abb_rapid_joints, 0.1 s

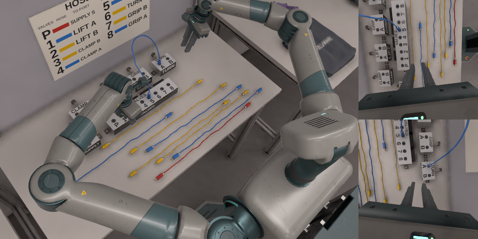R joints 97 41 -94 78 -81 80 -41, 739 -277 1016, 12 18 -98, 97 -23 8, 24. L joints 100 38 -96 107 -82 78 -17, 599 136 1017, 6 -16 -99, -99 -9 -5, 24. Torso joints 704. Base. Camera 91 460 2038, 33 -39 -86, -66 -74 9
T_ROB_R: MoveAbsJ [96.9,41.2,-93.9,77.7,-81.1,79.7,-40.8], vmax, fine, tool0;
T_ROB_R: g_MoveTo 23.7;
T_ROB_L: MoveAbsJ [100.3,38.0,-95.8,106.7,-82.1,78.4,-16.8], vmax, fine, tool0;
T_ROB_L: g_MoveTo 23.7;
Set_torso [703.9];
Set_base [0.0,0.0,0.0];

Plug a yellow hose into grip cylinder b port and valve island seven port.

T_ROB_R: MoveAbsJ [100.7,39.0,-98.9,84.0,-86.4,87.1,-35.5], vmax, fine, tool0;
T_ROB_L: MoveAbsJ [103.3,36.8,-100.1,111.6,-83.9,86.7,-12.5], vmax, fine, tool0;
Set_base [-0.1,0.1,0.0];
